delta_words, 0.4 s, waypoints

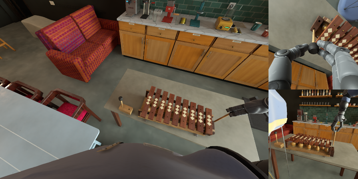R 643 617 256, -2 98 18, -99 1 -15, 24, tips 0 -25 176, 15 20 178, -15 23 178. Base. Camera 926, -1 82 58, 100 1 0

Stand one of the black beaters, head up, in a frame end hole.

R left 3 down 32 near 1 close 15t500508497i500494498m500494498 B500500500
